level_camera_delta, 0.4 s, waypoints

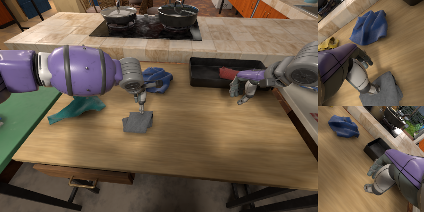R 277 352 350, 0 100 0, -20 0 98, 22, tips 15 28 124, 21 65 125, 4 65 125, -13 66 122. L -70 443 392, 1 98 -18, 7 -18 -98, 56, tips 15 -11 124, 21 -82 125, 3 -83 125, -12 -83 121. Base. Head 0 49. Camera 1304, 0 75 66, 100 0 0

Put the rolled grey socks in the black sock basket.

R500500500500500500501t500500500i500501500m500500500r500500500 L495469498515504501499t500500500i500500500m500500500r500500500 B500500500
